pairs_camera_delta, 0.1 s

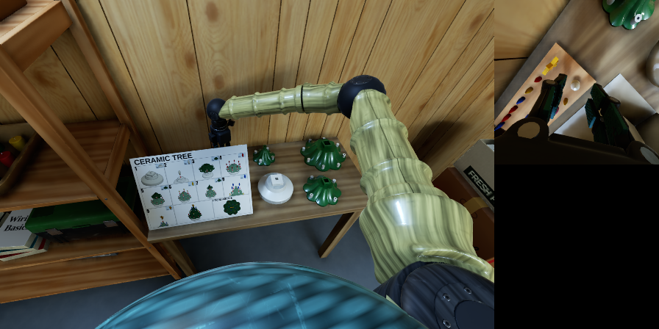R -111 -55 1015, 0 65 76, 59 62 -53, 45. Base. Head -19 49. Camera 847, 0 -65 -76

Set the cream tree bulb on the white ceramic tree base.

position x=-1 y=+3 z=+3 rotation rx=+0.0 ry=+0.1 rz=+0.0 | base forward=+0 left=+0 turn_left=+0.0 | head pan=+0.2 tilt=+0.0
